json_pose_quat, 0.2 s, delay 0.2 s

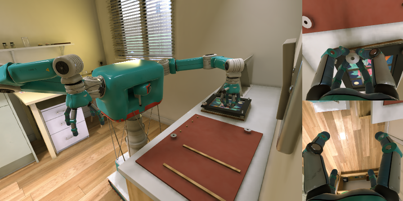R 273 -404 192, 0 0 -100, 65 -76 -1, 120, tips 0 -67 123, 66 0 123, 0 66 123, -66 0 124. L 547 263 93, 1 0 -100, -75 -66 0, 23, tips 0 18 123, 18 0 123, 0 -18 123, -19 0 122. Base. Camera 823 -556 472, -69 62 -38, 69 72 -8
{"right": {"position": [0.273, -0.404, 0.192], "rotation": [0.002, -0.938, -0.347, 0.002], "gripper": 0.120, "thumb": [0.000, -0.067, 0.123], "index": [0.066, 0.000, 0.123], "middle": [0.000, 0.066, 0.123], "ring": [-0.066, 0.000, 0.124]}, "left": {"position": [0.547, 0.263, 0.093], "rotation": [0.000, 0.911, -0.412, 0.005], "gripper": 0.023, "thumb": [0.000, 0.018, 0.123], "index": [0.018, 0.000, 0.123], "middle": [0.000, -0.018, 0.123], "ring": [-0.019, 0.000, 0.122]}, "base": [0.000, 0.000, 0.000]}

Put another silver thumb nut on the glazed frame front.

{"right": {"index": [0.067, 0.000, 0.123], "ring": [-0.067, 0.000, 0.123]}, "left": {"position": [0.559, 0.370, 0.093], "rotation": [-0.002, 0.906, -0.423, 0.003], "gripper": 0.008, "thumb": [0.000, 0.012, 0.120], "index": [0.008, 0.000, 0.118], "middle": [0.000, -0.008, 0.118], "ring": [-0.011, -0.001, 0.119]}}
